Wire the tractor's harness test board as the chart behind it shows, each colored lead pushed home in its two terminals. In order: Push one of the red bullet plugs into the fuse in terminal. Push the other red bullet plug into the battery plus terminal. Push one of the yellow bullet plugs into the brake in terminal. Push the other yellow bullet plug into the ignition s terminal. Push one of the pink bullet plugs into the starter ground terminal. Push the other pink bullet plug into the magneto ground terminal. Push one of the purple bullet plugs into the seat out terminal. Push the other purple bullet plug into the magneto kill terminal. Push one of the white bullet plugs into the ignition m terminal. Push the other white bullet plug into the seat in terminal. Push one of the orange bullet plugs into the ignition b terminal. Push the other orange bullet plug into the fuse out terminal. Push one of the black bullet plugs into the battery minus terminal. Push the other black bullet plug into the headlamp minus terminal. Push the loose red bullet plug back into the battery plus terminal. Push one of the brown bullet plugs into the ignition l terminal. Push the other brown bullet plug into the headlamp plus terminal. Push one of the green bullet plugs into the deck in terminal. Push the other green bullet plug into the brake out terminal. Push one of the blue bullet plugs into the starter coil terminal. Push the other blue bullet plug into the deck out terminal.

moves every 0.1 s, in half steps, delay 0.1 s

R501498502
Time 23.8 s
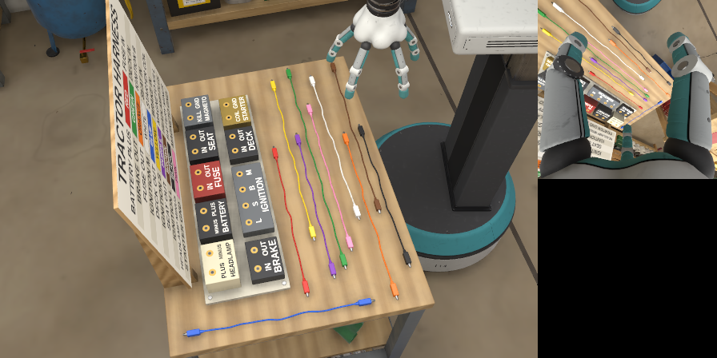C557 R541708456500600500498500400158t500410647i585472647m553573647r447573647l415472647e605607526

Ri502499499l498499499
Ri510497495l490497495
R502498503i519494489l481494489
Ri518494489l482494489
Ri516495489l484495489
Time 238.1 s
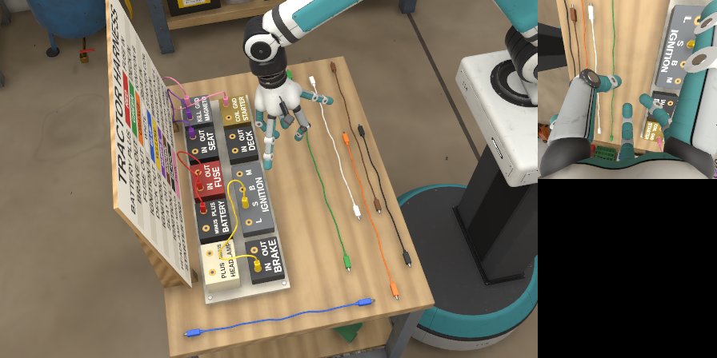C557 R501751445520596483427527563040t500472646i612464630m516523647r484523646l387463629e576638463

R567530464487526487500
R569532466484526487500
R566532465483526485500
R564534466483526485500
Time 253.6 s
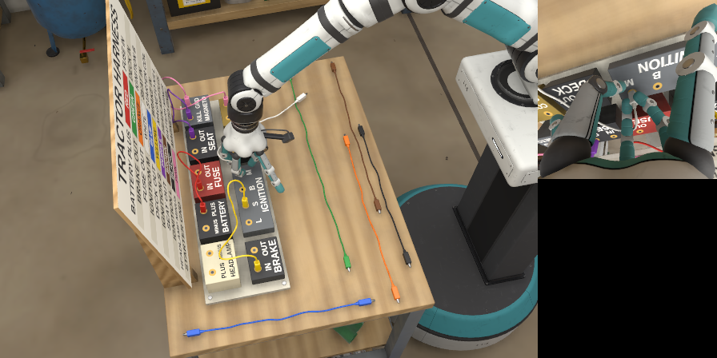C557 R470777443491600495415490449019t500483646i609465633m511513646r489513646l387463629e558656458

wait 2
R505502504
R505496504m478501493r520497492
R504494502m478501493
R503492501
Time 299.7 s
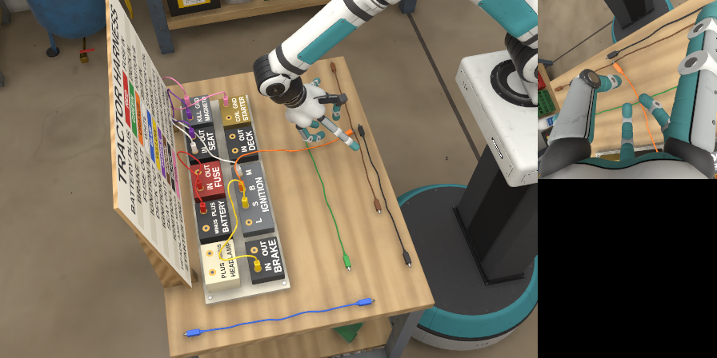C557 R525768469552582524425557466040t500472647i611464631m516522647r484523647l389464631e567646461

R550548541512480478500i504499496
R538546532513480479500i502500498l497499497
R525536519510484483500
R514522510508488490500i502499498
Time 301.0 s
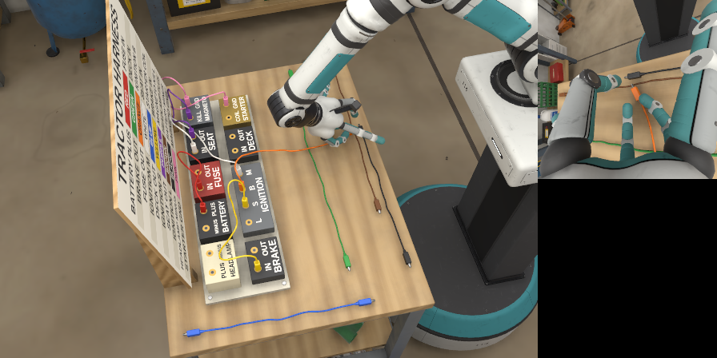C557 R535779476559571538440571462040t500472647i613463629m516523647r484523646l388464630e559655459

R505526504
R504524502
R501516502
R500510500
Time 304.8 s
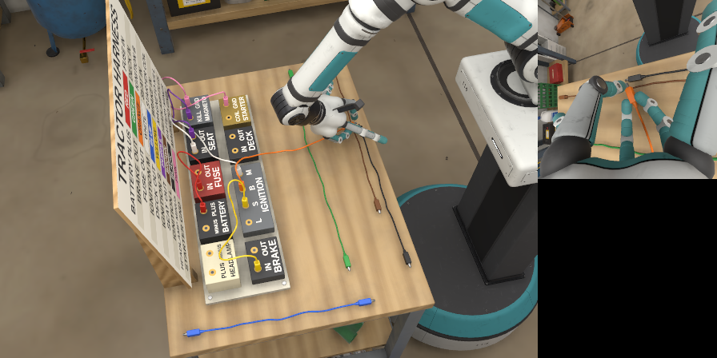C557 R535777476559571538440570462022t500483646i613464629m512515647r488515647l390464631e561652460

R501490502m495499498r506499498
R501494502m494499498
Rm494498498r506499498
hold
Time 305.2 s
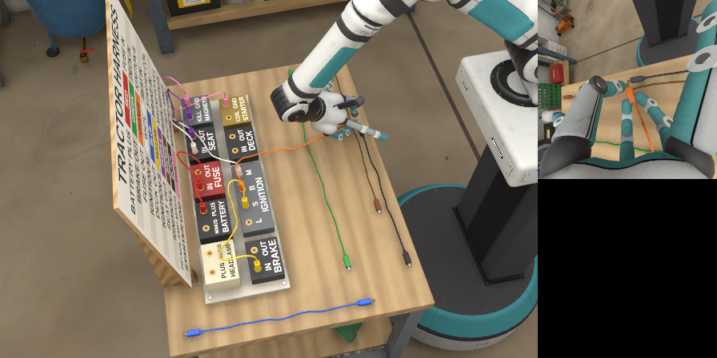C557 R535776476559571538440570462021t500483646i613464629m512515647r488515647l389464631e562652460

Rm493498498r507499498
hold
R501496502498500501500
R491482497494502509500m493498497r508498497
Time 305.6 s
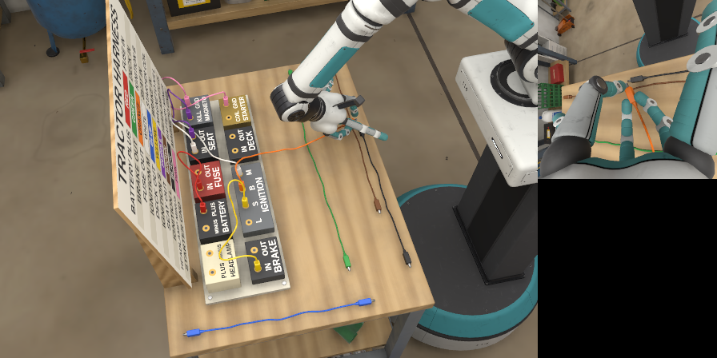C557 R535776476559571538440570462021t500483646i613464629m512515647r488515647l389464631e562651460

R477468491490506517500
R457458483486508522500m492498497
R438456477485508524500
R425458471485508524500m492499497r509498497
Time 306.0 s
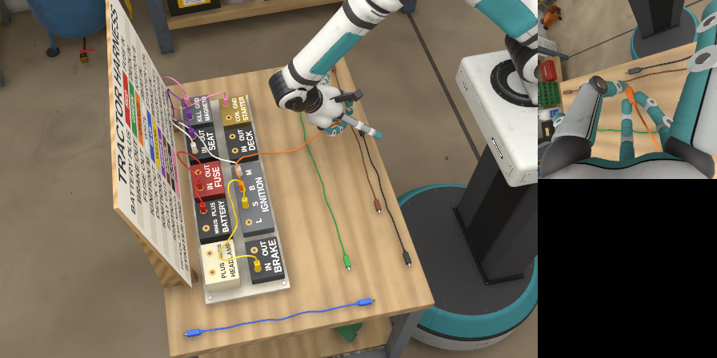C557 R525768472549583528428556459020t500483646i613464629m512514647r488515647l389464631e568645462

R421460469485508524500
R420462467488508525500
R421462469488508525500m491499497r509498497
R421464469486508526500r510498497
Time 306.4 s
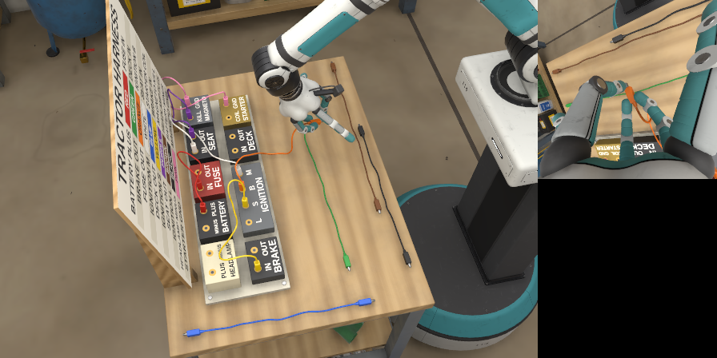C557 R509761466536592518418540459020t500483646i613464629m512514647r488514647l389464631e570644462

R420466467487508528500
R420468467489508527500
R420468467489506527500m490499496r510499496
R420470467489506527500
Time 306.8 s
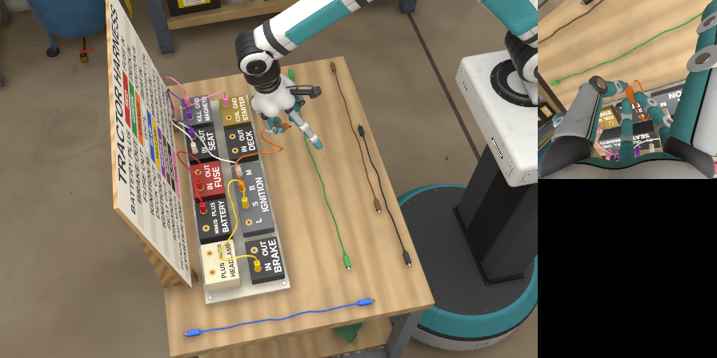C557 R490754458518598508410519462020t500483646i613464629m512514647r488514647l389464631e569644461

R420470467487508528500
R418472468487508528500m489499496r511499496
R418474468489508527500
R417478467490508528500m489499497
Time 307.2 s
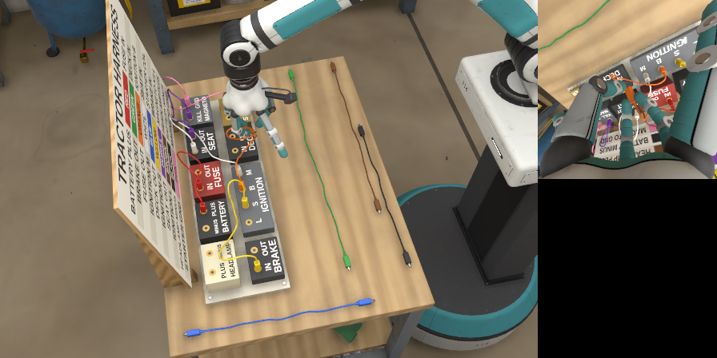C557 R471748450498600499406498466020t500483646i613464629m512514646r489514647l389464631e566647460

R417484467492508527500
R419498470492508527500m488499497
R426520473490508528500r512499496
R450552483491506530500
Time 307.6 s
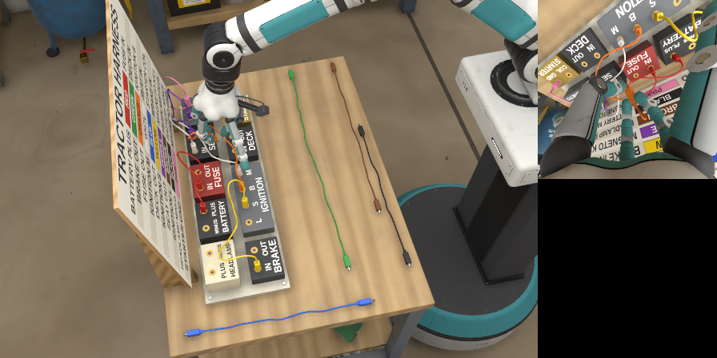C557 R452746442478597494406477473020t500483646i613464629m512515647r489514647l389464631e561653458

R474578494493508529500m488498496
R491580501493508529500m487498495
R498564501493508529500
R504542502495506525500
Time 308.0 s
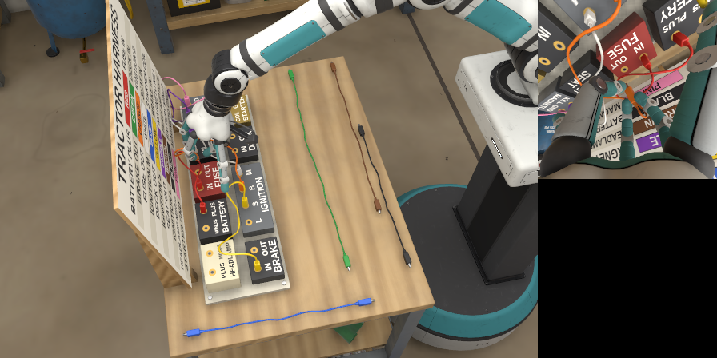C557 R445761440457590490412456480020t500483646i613464629m512514647r489514647l389464631e560654458

R506524501497504517500r513498496
R505510504498502508500
R502504503m486499495
R502500503
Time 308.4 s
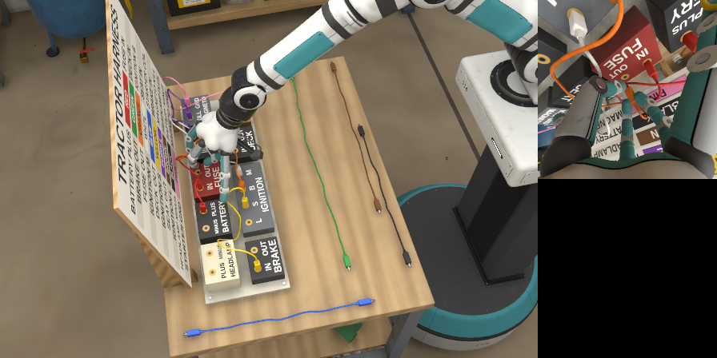C557 R445766440448585490417447484020t500483646i613464629m512514647r489514647l389464631e560654458

hold
Rm486498494
Rr514498495
R501500502
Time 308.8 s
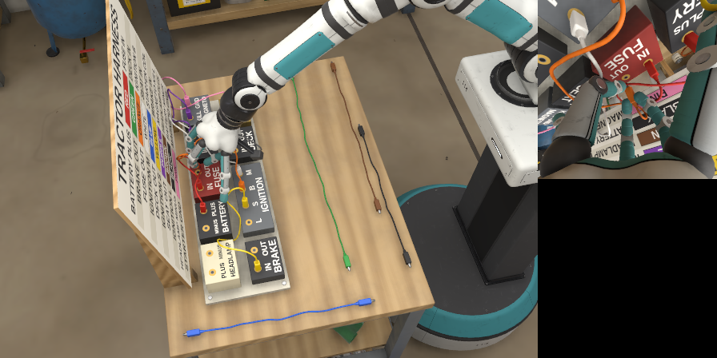C557 R445766440448585490417447484020t500483646i613464629m511514647r489514647l389464631e560654458

R498506497
R496514493m485499494r514498494
R497514495
R500510500
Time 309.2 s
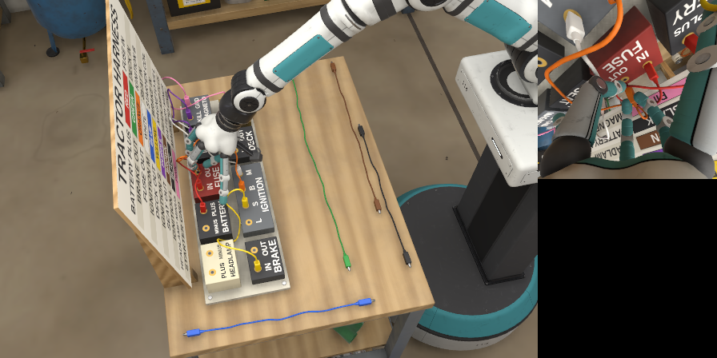C557 R444768439448585490417447483020t500483646i613464629m511514646r489514647l389464631e559656457

R501506502
R502504503r515498494
R505502504
R509502503m485498495
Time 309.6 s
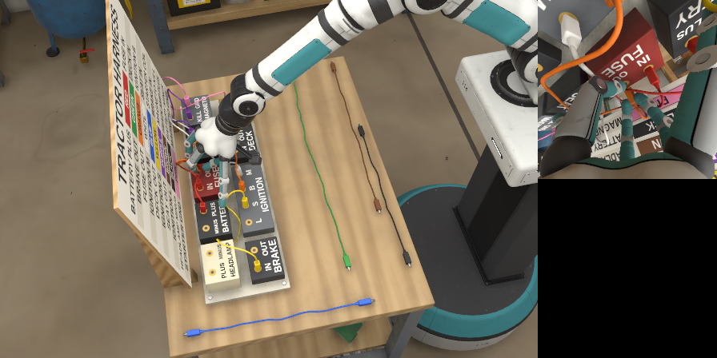C557 R444770439448585490417447483020t500483646i613464629m511514646r489515647l389464631e559656457

R508500502501500487500m484498495
R506498501505500475500
R502496503506500469500
R504496502508500468500r516496494
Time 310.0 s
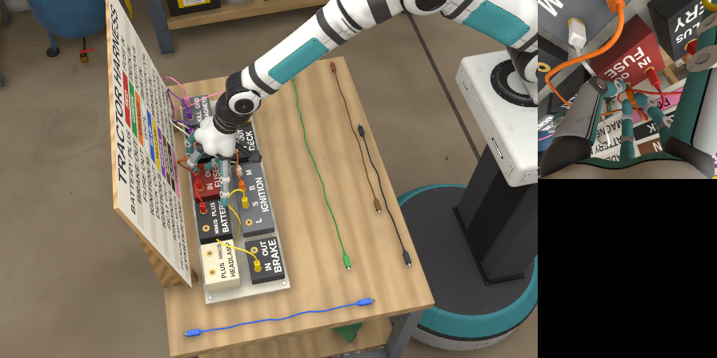C557 R445769439458590492411457483021t500483646i613464629m511516647r489516647l389464631e557659457

R504496502508500468500
R504496502505500468500m484496493
R504498502505500468500m484495493r517495493
R504498502506500469500r517495493
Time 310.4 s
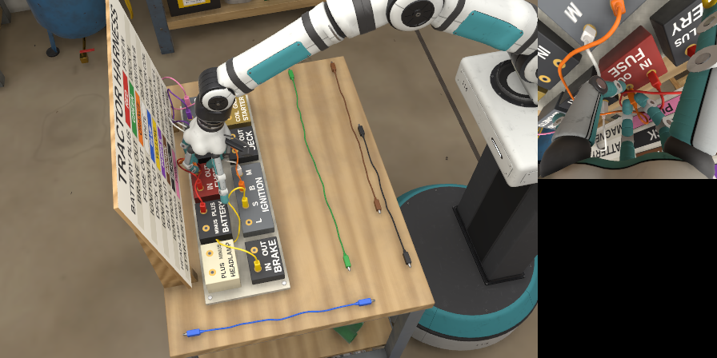C557 R446768439480598496404480481022t500483646i613464629m511516648r489516647l389464631e551669456

R504500502504500481500m484495492r517494492
Rm483494492
R507500503
hold
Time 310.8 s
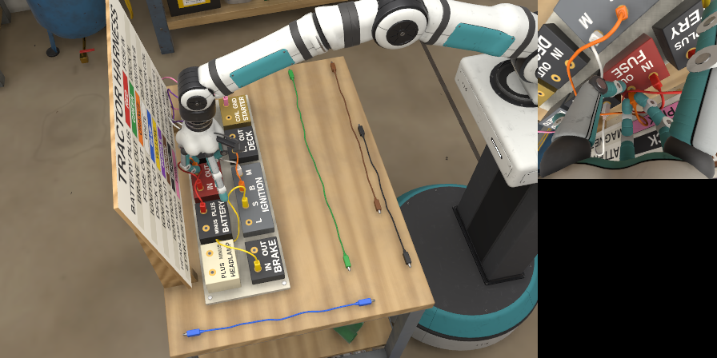C557 R446768439491600498402491481020t500483646i613464629m511515647r489514647l389464631e548674455

hold
R502502503
Rm483495492r517497493
R502504503
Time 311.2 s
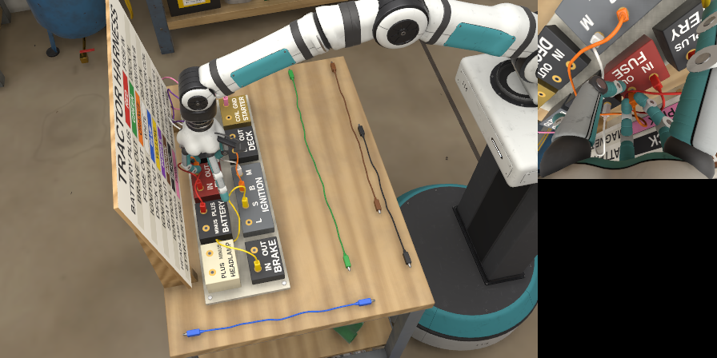C557 R446768439491600498402491481019t500483646i613464629m511515647r489513646l389464631e548674455

Rr518497493
R503504501r518498493
R503504501
R504504502
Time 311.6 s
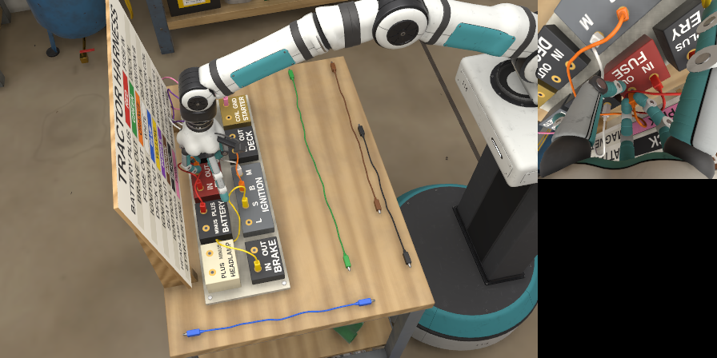C557 R446769439491600498402491481019t500483646i613464629m511514646r489513646l389464631e548674455

R504504502m483496493
R502504503r518499493
R502506503
Rm482497493r518500494
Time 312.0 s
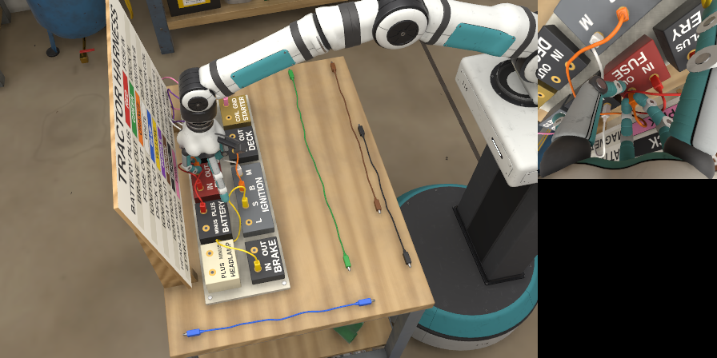C557 R446769440491600498402491481018t500483646i613464629m511513646r489513646l389464631e548675455

R504506502
hold
Rm481498493r518500494
R503504501r518500494
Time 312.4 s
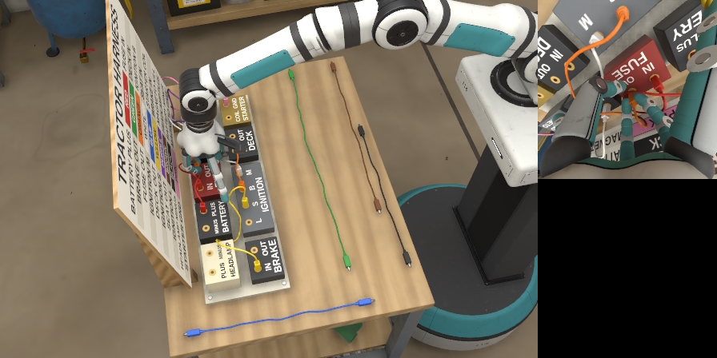C557 R446769439491600498402491481019t500483646i613464629m511513646r489513646l389464631e548675455

hold
Rr518501494
hold
R504506502
R502508503m480498493r519501494
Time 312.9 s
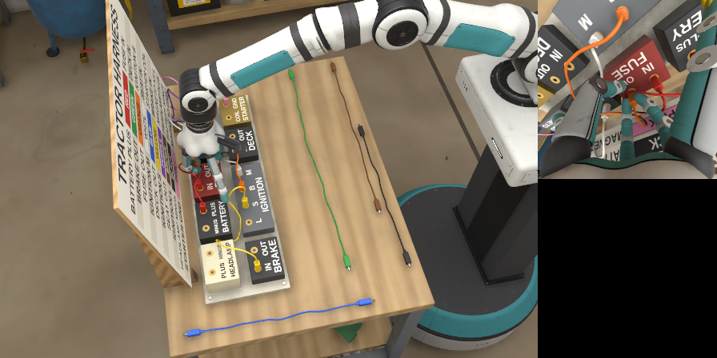C557 R446769439491600498402491481019t500483646i613464629m511513647r489513646l389464631e548675455

R501510502m480499493
R501512502
R504514502r519502494
R504516502
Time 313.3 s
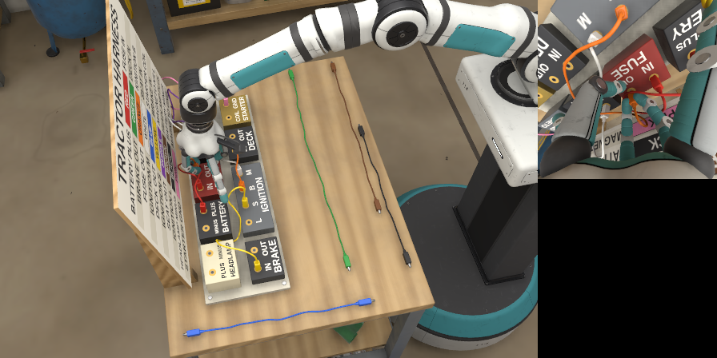C557 R446769439490600498402490481019t500483646i613464629m511513646r489513646l389464631e548675455

R504516502
R504518502
Rm479500493
Rr519503495
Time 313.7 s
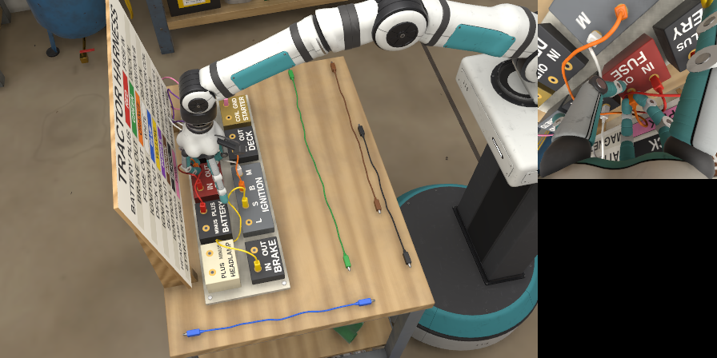C557 R446771439491600498402490481019t500483646i613464629m511513646r489513646l389464631e547676455

R507512503
Rm479501493
Rr520503495
hold
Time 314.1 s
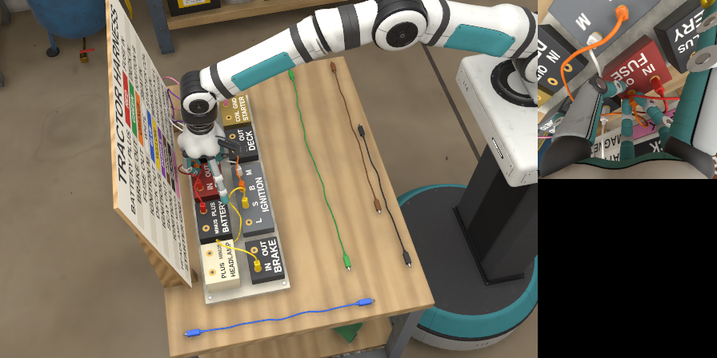C557 R446771439490600498402490481020t500483646i613464629m511514646r489514647l389464631e548676455

hold
R504504502
R504496502
R502494503
R502492503
Rr521501493
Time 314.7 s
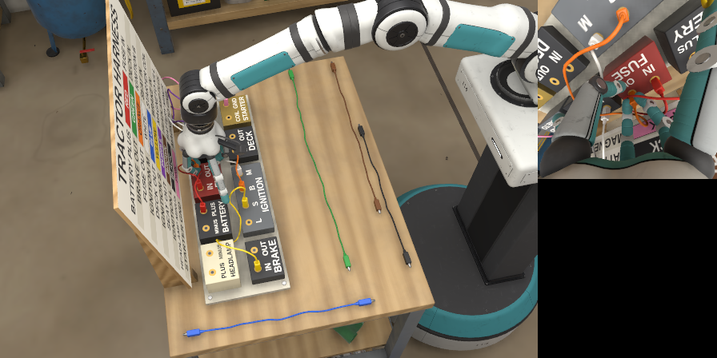C557 R447770439491600498402491481021t500483646i613464629m511516647r489516648l389464631e548675455

R501494502r521500492
Rm479497491r521499492
hold
R501496502t500498500m479498491r520500492
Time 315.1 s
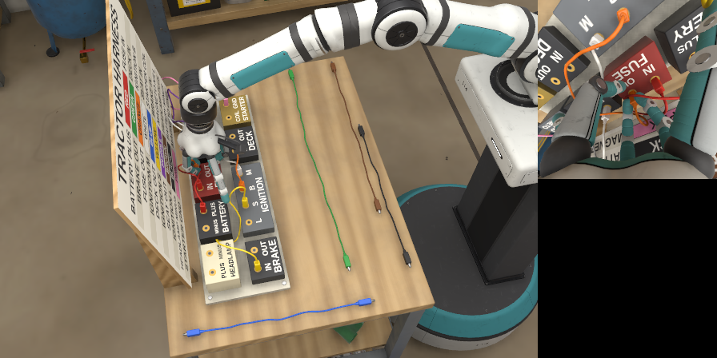C557 R447770439492600498402492481022t500483646i613464629m511516648r489516648l389464631e548675455

R508502504t500495500m482501491r518503492
R513508505t500492500m484504491r515506492
R516508506t500490500m487507491r512509492
R513504505t500489500m491509492r509511493
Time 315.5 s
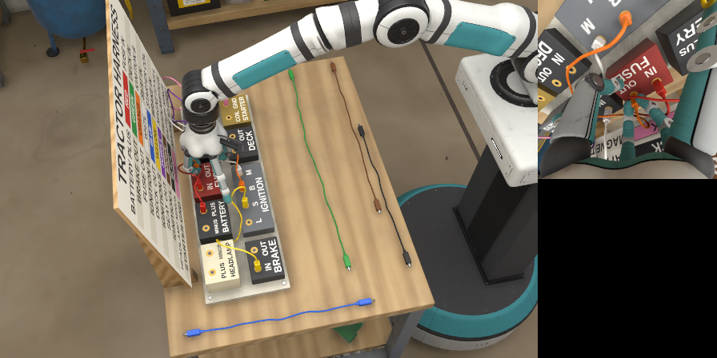C557 R448771440491600498402491481034t500475646i613464629m511522646r489522646l389464631e549673455

R511502505t500488500m494511494r506513495
R509500503t500488500m494511495r505513496
R509498503t500490500m497508497r503511497
R508498504t500493500m498505499r501508499
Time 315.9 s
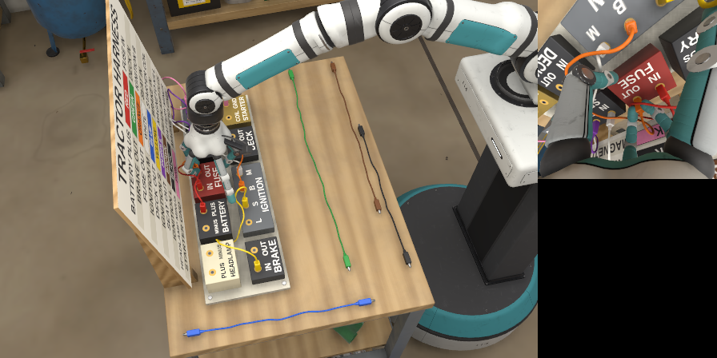C557 R450772440492600498402491481058t500462646i613464629m513534642r489535642l389464631e550671456

R508498504i500499500m499503501r500505501
R509498503m500501501r498503502
R511500505m501500502r497501503
R511500505t500499501i499500501m502498502r497499503
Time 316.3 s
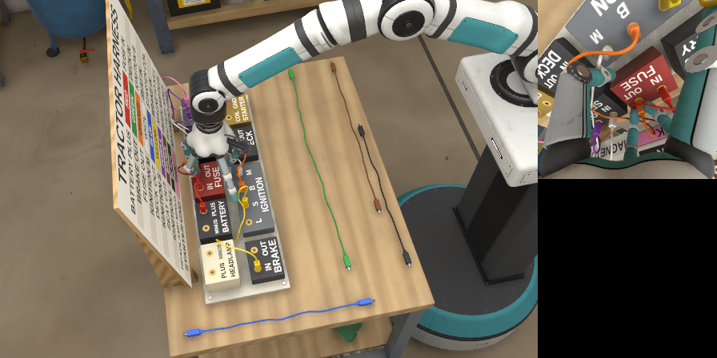C557 R452772441491600498402491481066t500459646i613463629m514537643r487540643l389464631e550669456

R509502503t500500501m502497503r495495503
Rm503496502r494493502
Rt500501500m505496501r494493501
R503498501t500501500m505496500r495495500
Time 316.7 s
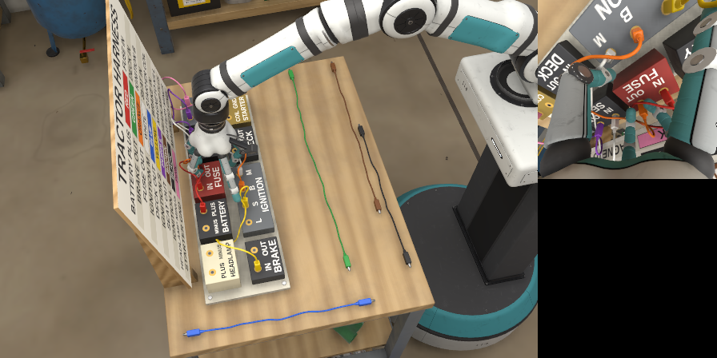C557 R452772441491600498402491481062t500460647i613463629m518533646r480534646l389464631e551669456

R506496501t500501500m504497500
R506490501t500501500
R506478501
R506468501
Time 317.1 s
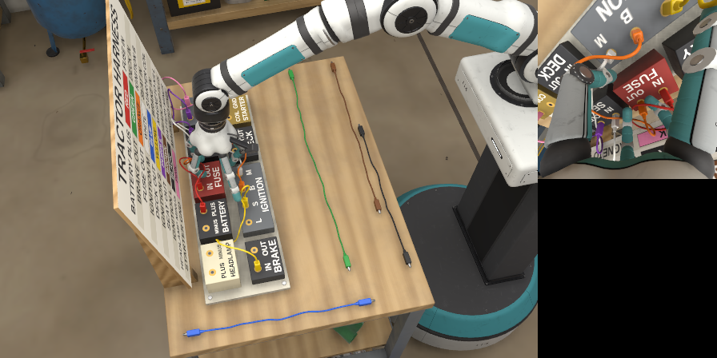C557 R453770441492600498402491481060t500462647i613463629m522531646r477531646l388464630e552667456

R504476502
hold
hold
hold
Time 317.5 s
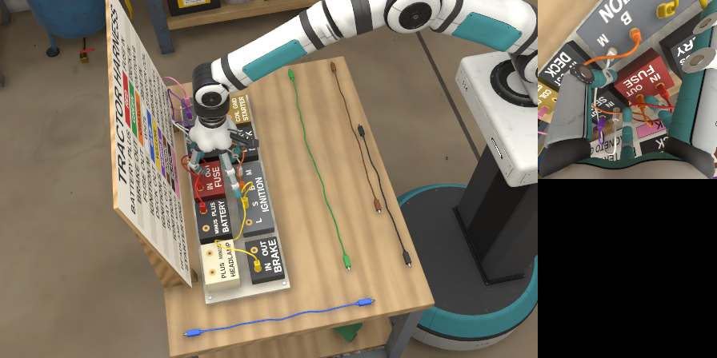C557 R453767441491600498402491481060t500462647i613463629m522531646r477531646l388464630e552666456

R504476502501490494500t500501500l499499499
R508452504502480489500t500505500m498497500r502497500
R516434509505474487500m496494500r504494500
R529428511506470484500t500505500m495492500r506492500l499500499
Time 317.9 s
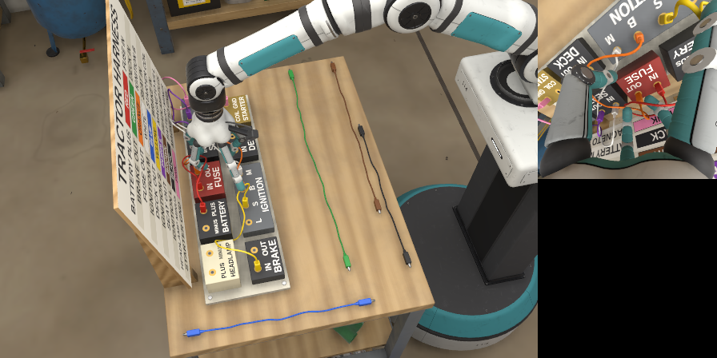C557 R455759442498600500405498469054t500466647i613463629m521529646r479529646l388463630e553665456

R546434515506468484500t500505500m498497500r503497500
R561450522507468486500t500505500m497496500r503497500
R574466527509470484500t500504498m497496498r502498499
R581480530510470483500t500512494i498501502m490486494r507490495l501500501
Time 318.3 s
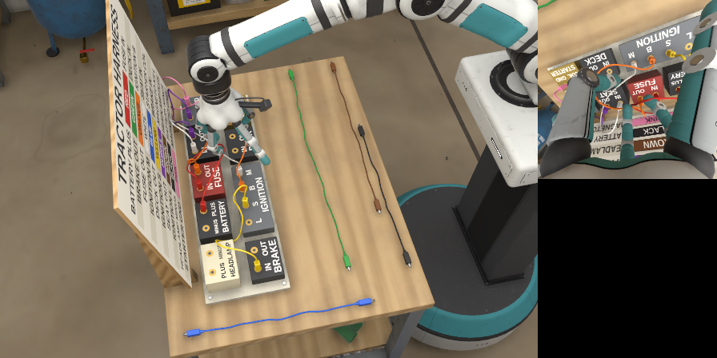C557 R467748445509599506416511447050t500471646i612463629m521534649r483524646l389464631e559656457

R583492531510470483500t500501500i500500499m498492497r501499500l498499498
R587500533512468485500t500507498i499501501m492478493r503495498l499500499
R585510529511468488500t500513494i496501503m492484492r507490495l502501502
R580518526513470487500t500496502i502500499m500498501r498503502l499500499
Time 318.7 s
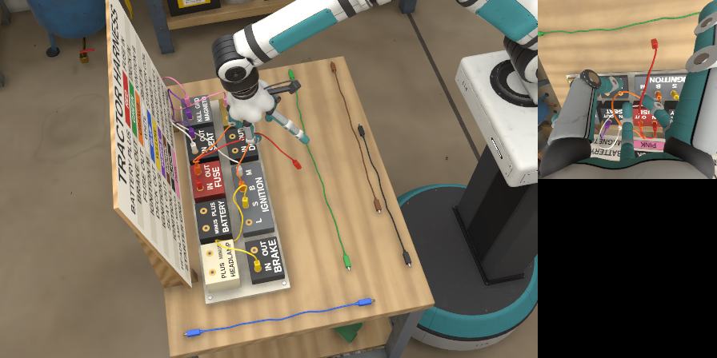C557 R486748452516597518432524431028t500481643i611464631m514520643r487517643l390464631e568646457

R577522525513470487500t500499501i500500501m500499501r500500501l499499499
R577526525514470488500t500488506i503499498m505506505r494508505l497499497
R578526527515470490500l497499497
R578526527516470492500
